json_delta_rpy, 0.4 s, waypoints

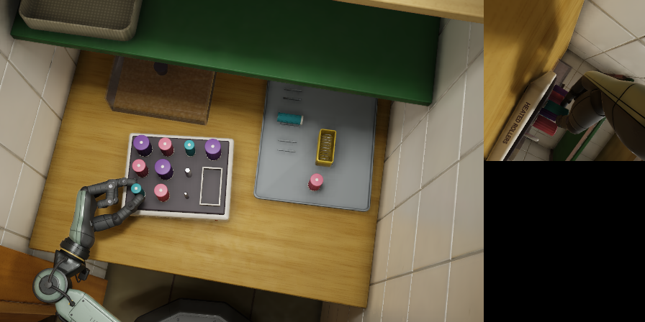R 355 354 944, 87 -49 -9, 49 87 2, 10, tips 18 36 148, 22 77 151, 8 54 76, -13 52 68. Base. Camera 261 -8 2273, 21 15 -97, 57 -82 0

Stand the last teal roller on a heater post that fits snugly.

{"arm": {"position": {"x": -8.1, "y": 6.9, "z": 20.6}, "rotation": {"roll": 0.4, "pitch": 0.3, "yaw": 0.0}, "grip": 0.16, "thumb": {"thumb_x": 1.2, "thumb_y": -6.6, "thumb_z": 0.0}, "index": {"index_x": -1.4, "index_y": 5.0, "index_z": -1.3}, "middle": {"middle_x": -1.0, "middle_y": -0.8, "middle_z": 10.8}, "ring": {"ring_x": 0.1, "ring_y": -2.0, "ring_z": 10.0}}}
